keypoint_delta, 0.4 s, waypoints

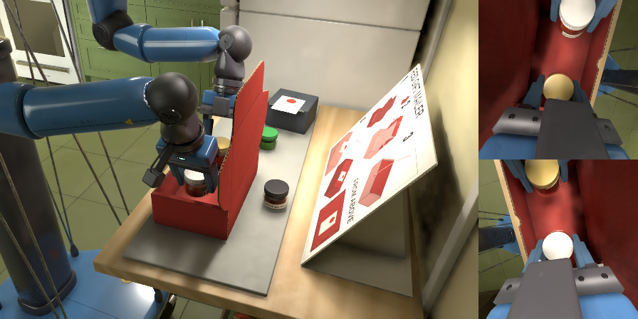R -61 452 600, 11 93 36, 95 1 -32, 53. L -24 456 718, -11 92 -38, -97 -1 25, 53. Base. Camera 547, 2 56 83, 100 -4 0

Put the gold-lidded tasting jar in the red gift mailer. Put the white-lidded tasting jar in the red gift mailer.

R513550500509500493486499506 L509547497511501499486499501 B500500500
